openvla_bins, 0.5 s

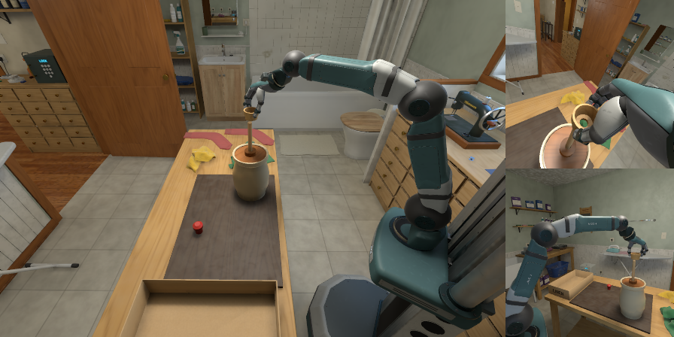R -7 -220 874, -35 81 47, -47 -58 67, 51, tips 15 12 124, 21 78 125, 4 78 125. Camera 799, -1 -78 -62

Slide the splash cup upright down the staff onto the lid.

126 153 145 128 126 126 96 128 128 128 128 128 128 128 128 128
